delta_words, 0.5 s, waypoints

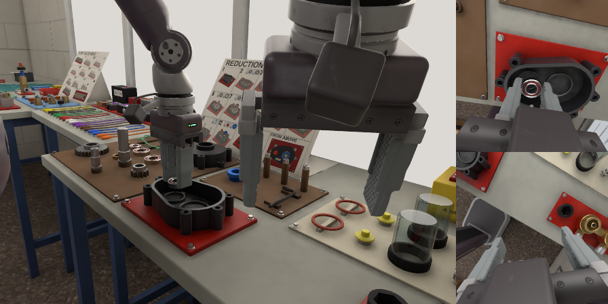R 75 111 251, 3 95 30, 99 0 -10, 94. L -88 226 555, 1 100 0, 69 -1 -72, 34. Base. Camera 1168, 1 30 95, 100 -3 0

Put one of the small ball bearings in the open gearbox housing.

R right 0 L left 4 down 13 away 1 close 10 B500500500
